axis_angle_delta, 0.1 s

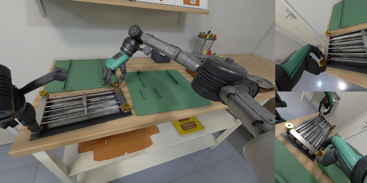R 636 -133 874, -1 1 -100, -18 98 1, 30, tips 15 25 124, 24 70 125, 6 71 125, -10 40 66, -21 39 59. L 485 146 874, 1 -1 -100, -83 -56 0, 31, tips 15 -25 124, 24 -71 125, 6 -70 125, -10 -40 66, -21 -39 59. Base. Head -22 25. Camera 203 -35 1187, 70 -35 -63, -37 -92 10

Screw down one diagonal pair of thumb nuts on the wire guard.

right position: 0.1 0.0 0.0; rotation: -0.90 -0.12 0.42 0.7; gripper: 2.9; thumb: 0.0 0.1 0.0; index: 0.0 -0.1 0.0; middle: 0.0 -0.1 0.0; ring: -0.1 0.0 0.0; little: 0.0 -0.1 0.0
left position: 0.0 0.0 -0.1; rotation: 0.35 0.55 0.76 0.5; gripper: 1.6; thumb: 0.1 -1.3 -0.3; index: -0.1 0.4 -0.1; middle: 0.0 0.5 -0.1; ring: 0.0 0.0 -0.2; little: 0.1 0.0 -0.2
base: 0.0 0.0 0.0
head: 0.1 -0.1
